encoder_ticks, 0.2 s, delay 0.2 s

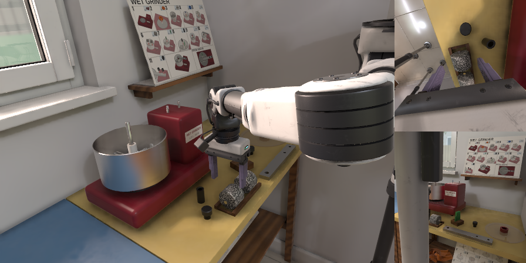R joints -72 95 100 134 93 80 -133, 585 34 98, 0 0 -100, 94 -33 0, 78. Torso joints 643. Base. Camera 447 638 498, 31 -87 -38, -95 -30 -8
1234,3127,3181,3568,3107,2953,539,78,643,0,0,2048

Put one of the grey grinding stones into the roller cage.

1243,3119,3200,3567,3125,2946,528,78,643,0,0,2048
